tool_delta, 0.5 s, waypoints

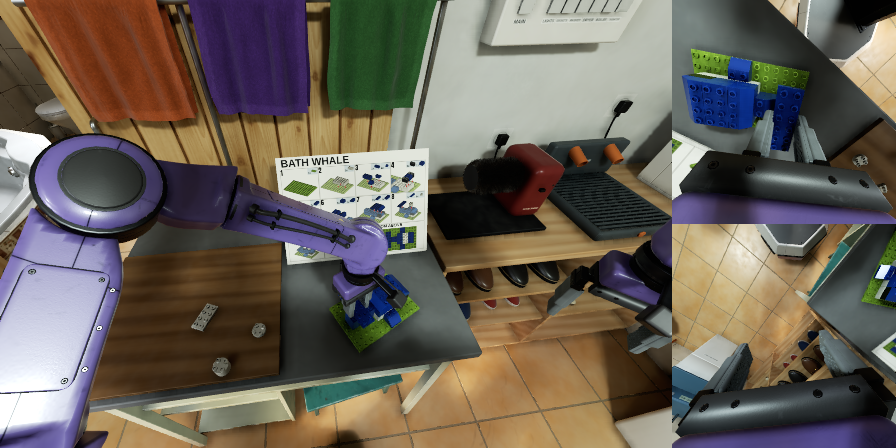R 397 397 190, 0 100 0, -82 0 57, 94. L 45 549 302, 0 100 -1, -83 0 -56, 31. Base. Camera 634, 0 70 71, 100 0 0

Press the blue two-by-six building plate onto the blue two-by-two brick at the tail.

R500500500 L500501520500500500470 B500500500
